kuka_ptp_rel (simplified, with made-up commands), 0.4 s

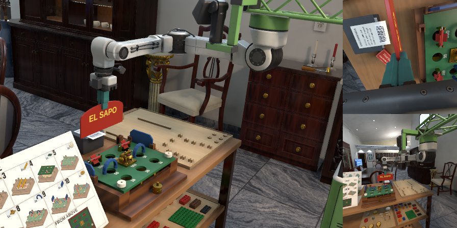R joints 4 89 -91 92 88 -89 -3, 821 332 226, 0 0 -100, -100 0 0, 5. Torso joints 486. Base. Camera -113 1368 720, 48 -80 -35, -84 -54 8

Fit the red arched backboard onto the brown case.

PTP_REL {A1 -8.89, A2 1.34, A3 -0.20, A4 -1.45, A5 1.36, A6 0.25, A7 7.41}
GRIP(0.0)
SET_torso({t1 -4.6})
